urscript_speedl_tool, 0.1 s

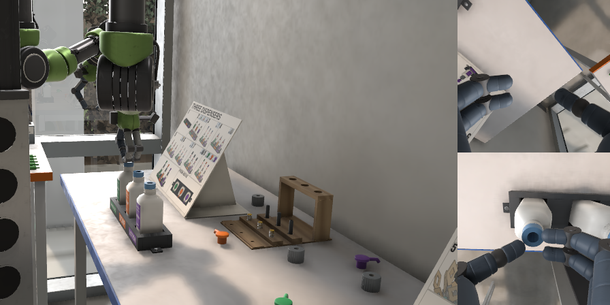R -254 320 1371, 0 100 0, 51 -1 -86, 18, tips 0 -18 129, 12 17 130, -12 17 131. L -406 222 1617, 0 100 0, -90 0 43, 45, tips 0 32 130, 12 -31 131, -12 -31 131. Base. Camera 464, 1 20 98, 100 -5 0

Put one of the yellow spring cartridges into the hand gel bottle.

speedl(in_tool([-0.003, -0.003, -0.047, 0.00, 0.00, 0.00]), a=5) # right
rq_move(219) # right
set_thumb([0.000, 0.000, 0.000]) # right
set_index([0.000, 0.000, 0.000]) # right
set_middle([0.000, 0.000, 0.000]) # right
speedl(in_tool([0.000, 0.000, 0.000, 0.00, 0.00, 0.00]), a=5) # left
rq_move(164) # left
set_thumb([0.000, 0.000, 0.000]) # left
set_index([0.000, 0.000, 0.000]) # left
set_middle([0.000, 0.000, 0.000]) # left
set_base([0.000, 0.000, 0.00])
